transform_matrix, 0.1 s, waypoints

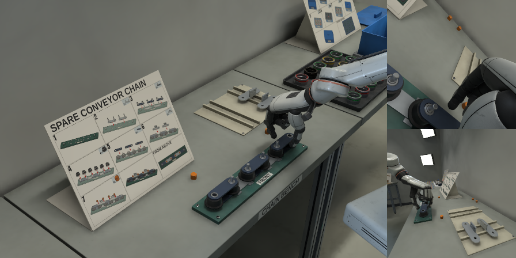R 434 225 62, 7 -15 -99, 95 30 2, 29, tips 22 31 176, 22 101 178, 9 62 105, -14 57 93, -30 55 85. Base. Camera -556 1233 968, 70 -47 -54, -54 -84 3
matrix: -0.289 0.955 0.068 0.434 0.944 0.296 -0.147 0.225 -0.160 0.022 -0.987 0.062; gripper: 0.029; thumb: 0.022 0.031 0.176; index: 0.022 0.101 0.178; middle: 0.009 0.062 0.105; ring: -0.014 0.057 0.093; little: -0.030 0.055 0.085
base: 0.000 0.000 0.000

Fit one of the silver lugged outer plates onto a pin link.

matrix: -0.289 0.955 0.062 0.459 0.941 0.295 -0.162 0.209 -0.173 0.011 -0.985 0.096; gripper: 0.030; index: 0.022 0.102 0.177; middle: 0.009 0.062 0.106; ring: -0.014 0.056 0.093; little: -0.030 0.055 0.084
base: 0.000 -0.001 0.000
